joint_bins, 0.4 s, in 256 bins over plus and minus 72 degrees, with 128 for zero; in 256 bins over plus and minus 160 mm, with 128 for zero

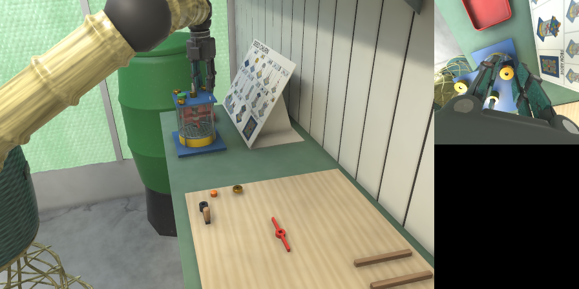R joints 121 7 70 80 -56 -81 17, 752 172 192, 0 0 -100, 74 -67 0, 32. Torso joints 527. Base. Camera 445 -900 555, 26 84 -47, 94 -33 -6

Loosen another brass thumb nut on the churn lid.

137 124 115 128 140 136 207 74 128 128 128 128
